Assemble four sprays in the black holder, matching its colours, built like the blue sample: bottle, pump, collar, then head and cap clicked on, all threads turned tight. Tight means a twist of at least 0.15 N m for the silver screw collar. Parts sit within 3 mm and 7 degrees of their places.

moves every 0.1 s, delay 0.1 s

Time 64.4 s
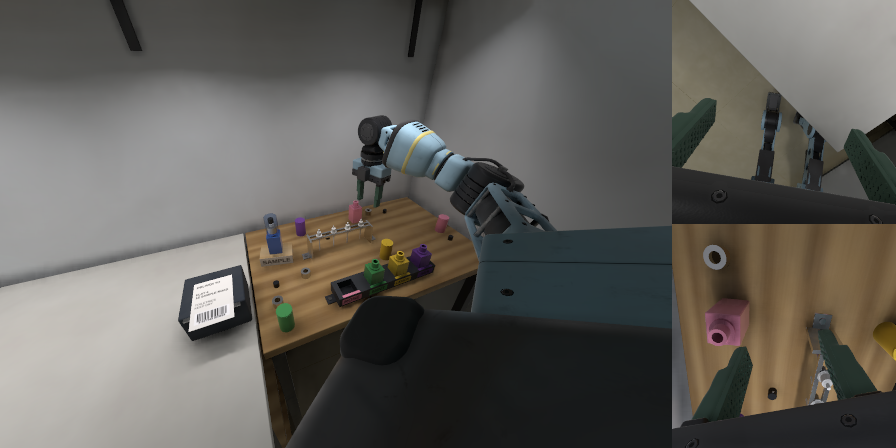C534 R527586414500600499563499422058e573547355 L418546244500600500554500584110e405506170 E443534

R486506523501517500500
R486505522501516500500
R489504518501512500500
R492503512500508500500
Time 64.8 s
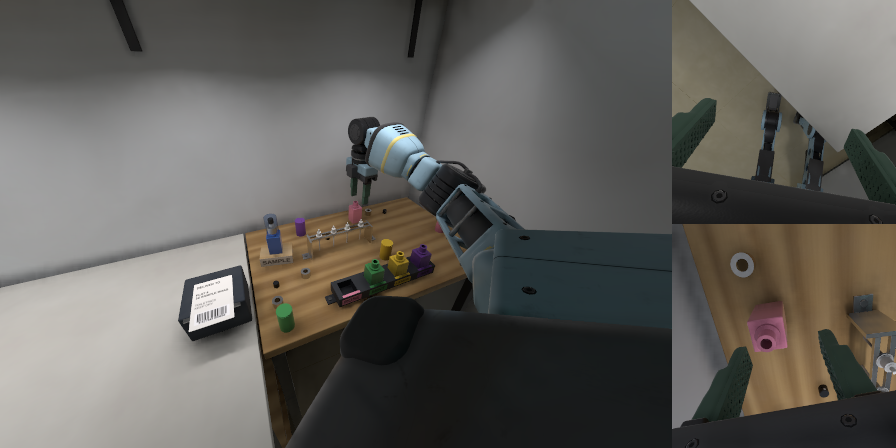C534 R521588423500600499544499410058e559549358 L418546244500600500554500584110e405506170 E443534

R497502506501504499500
R499500502
hold
hold
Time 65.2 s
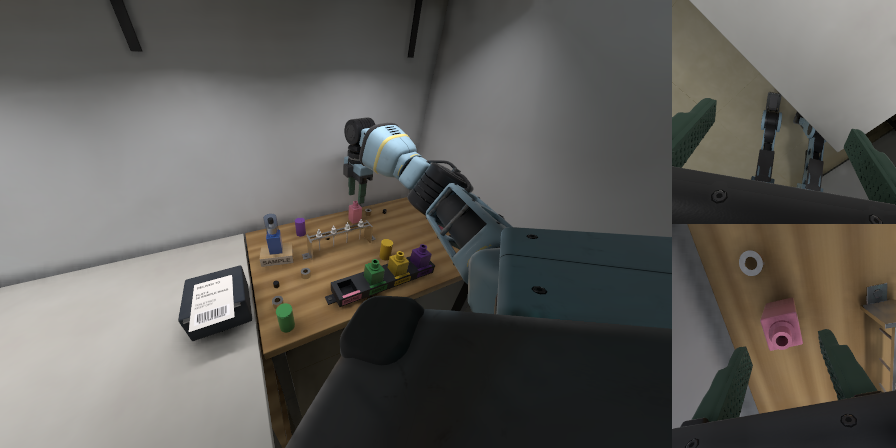C534 R520588425500600500541500409058e556549358 L418546244500600500554500584110e405506170 E443534

hold
R500505501
R500510501500500501500
R500516501
R501519501
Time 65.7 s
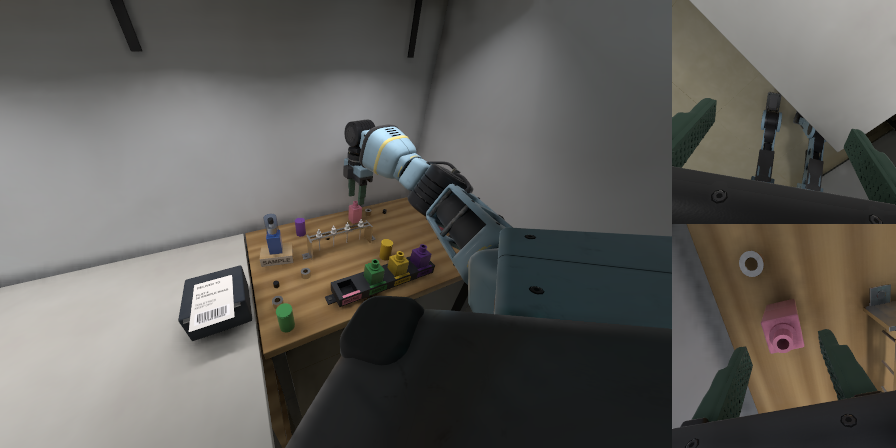C534 R520591425500600500541500409058e557550358 L418546244500600500554500584110e405506170 E443534

R500521500
R500521500
R500517500
R500512500
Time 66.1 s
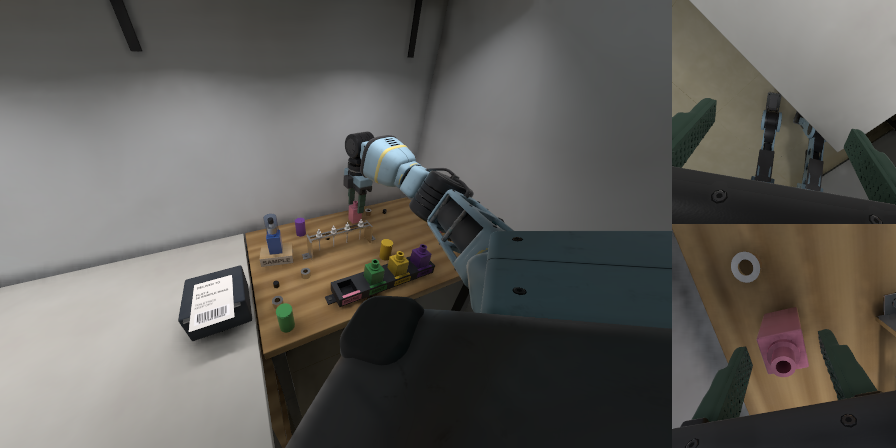C534 R520600425500600500541500409058e557553358 L418546244500600500554500584110e405506170 E443534

R499507500
R499503500
R500501500
hold
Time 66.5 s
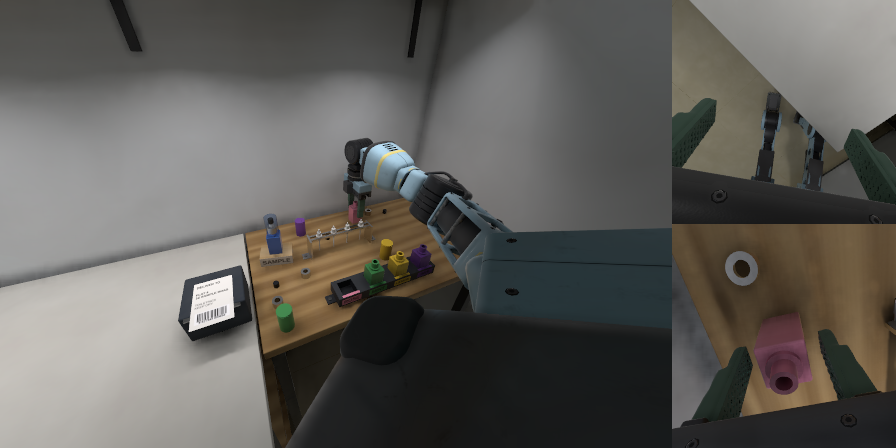C534 R520603425500600500541500409058e557554358 L418546244500600500554500584110e405506170 E443534

R500500500500500500460
R500500500500500500460
R500500500500500500460
R500500500500500500462
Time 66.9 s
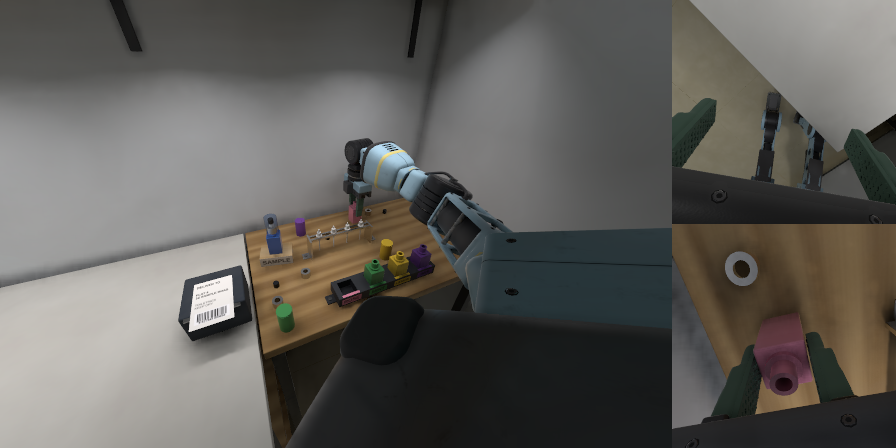C534 R520603425500600500541500409036e557554358 L418546244500600500554500584110e405506170 E443534

hold
hold
R500494500
R500486499
R498472495500497500500
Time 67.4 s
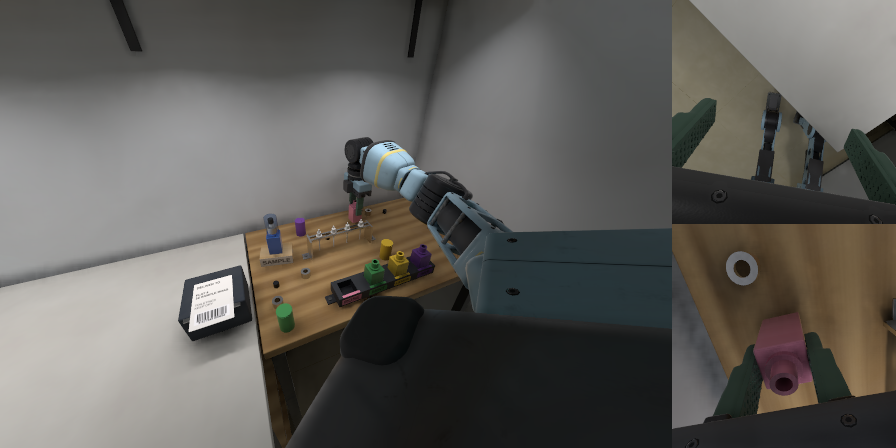C534 R520600425500600500541500409036e557553358 L418546244500600500554500584110e405506170 E443534

R496462490500494500500
R492459482500490500500e509486501
R489462474500486499500
R487469469499483499500
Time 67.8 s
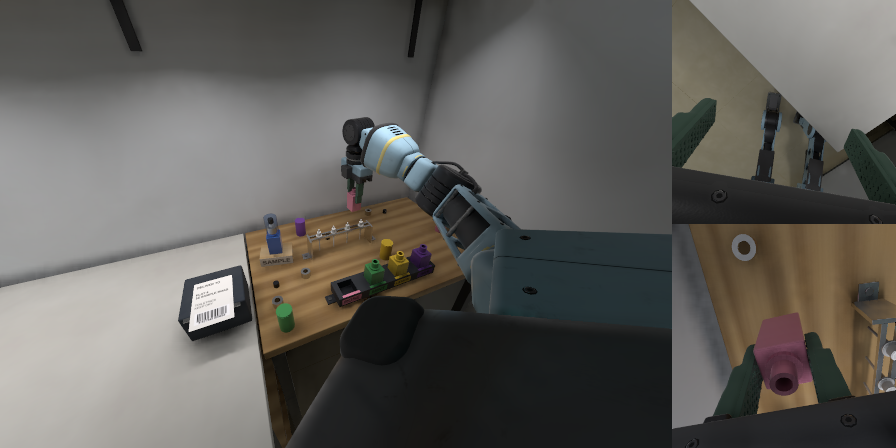C534 R517583418500600501553500415036e561548358 L418546244500600500554500584110e405506170 E443534

R487477467499482500500
R488485466499481500500
R489489466499481500500
R490492466499482500500
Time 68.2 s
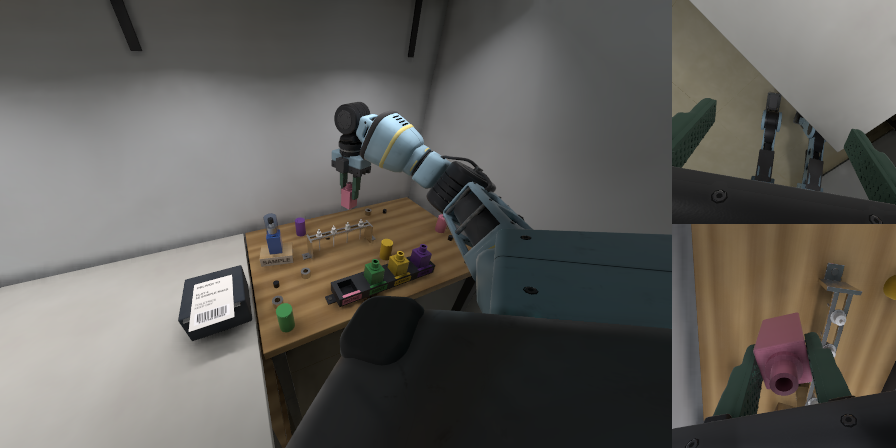C534 R511576403500600500574500433036e567547357 L418546244500600500554500584110e405506170 E443534

R491496466500482500500
R492498465500481500500
R493500466499481500500
R494502466499481500500
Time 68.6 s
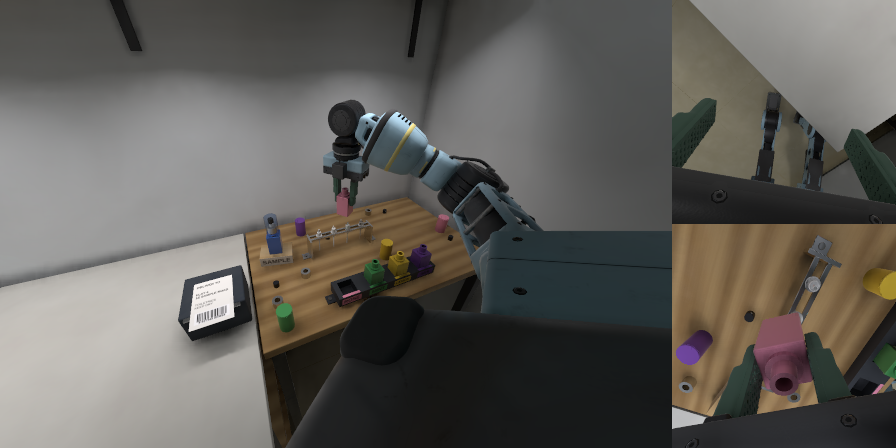C534 R508574389500600501590500456036e572547355 L418546244500600500554500584110e405506170 E443534

R495503466499482500500
R496504466499482500500
R498506465499481500500
R499507465499481500500
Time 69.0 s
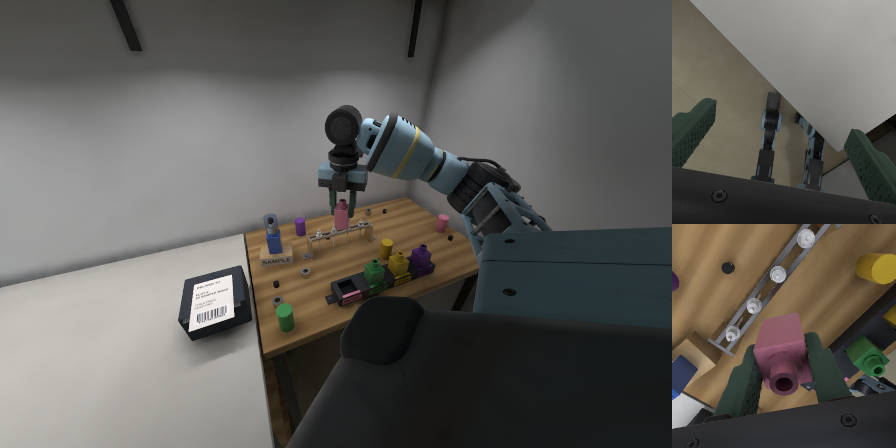C534 R506576374501600500598499483036e576546354 L418546244500600500554500584110e405506170 E443534

R500508465500482500500
R501510465500482500500
R502512465499482500500
R503514465499482500500
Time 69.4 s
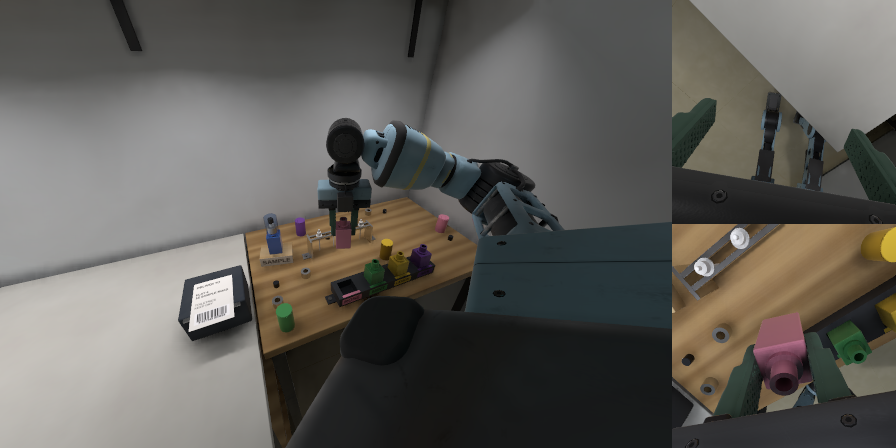C534 R507580359500600500599500510036e581545352 L418546244500600500554500584110e405506170 E443534

R504516466500482500500
R505519468500483500500
R505521471499485500500
R503518481499490500500
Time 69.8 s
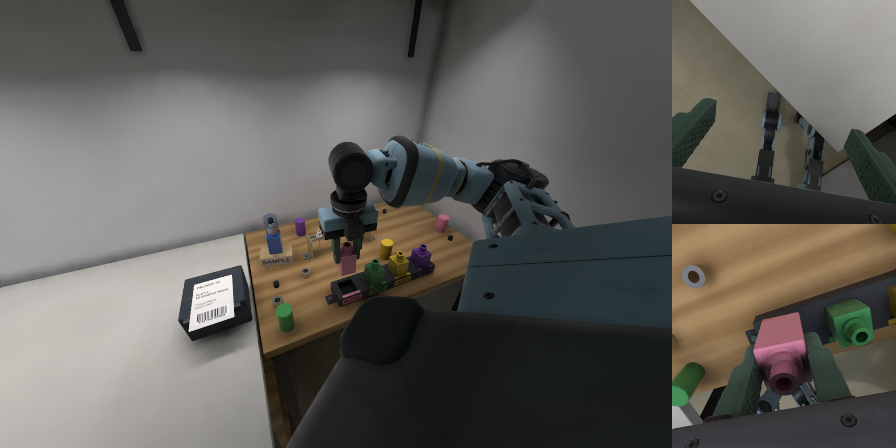C534 R509588345500600500594500535036e585544351 L418546244500600500554500584110e405506170 E443534

R502514491500495500500
R501508497
hold
hold
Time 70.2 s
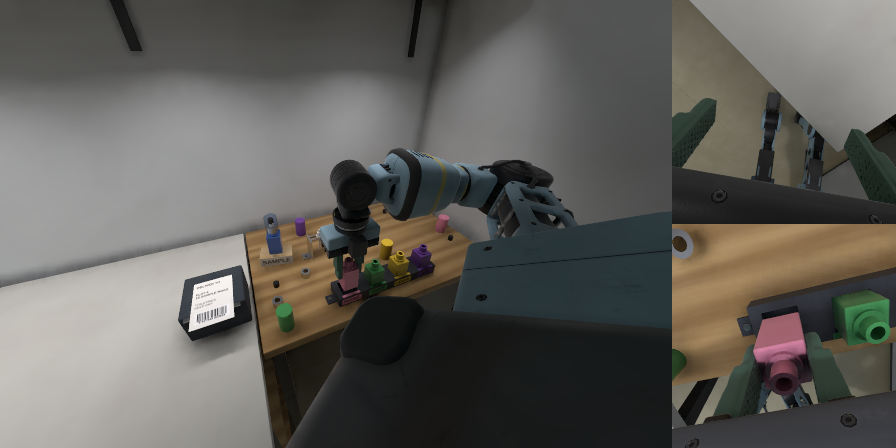C534 R509592342500600500592500539036e586544350 L418546244500600500554500584110e405506170 E443534

hold
R499500500
R499502500
R499504501
R500505501
R500505500
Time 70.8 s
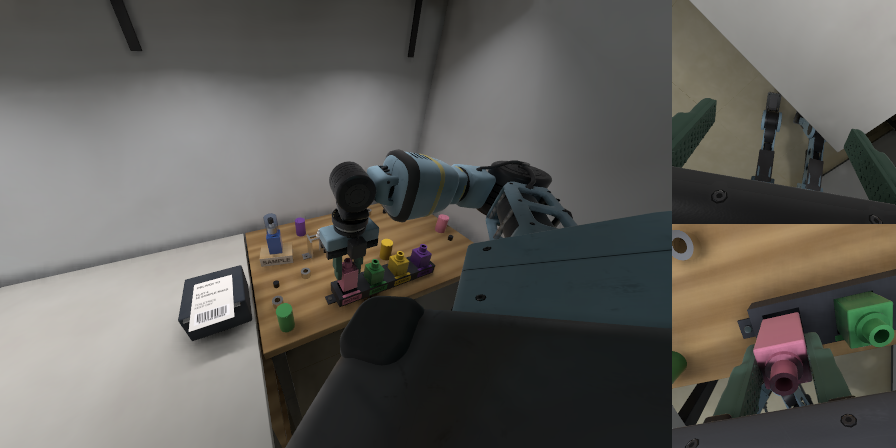C534 R509594342500600500592500539036e585544350 L418546244500600500554500584110e405506170 E443534

R500505499
R500505499
R500506500
R500506501
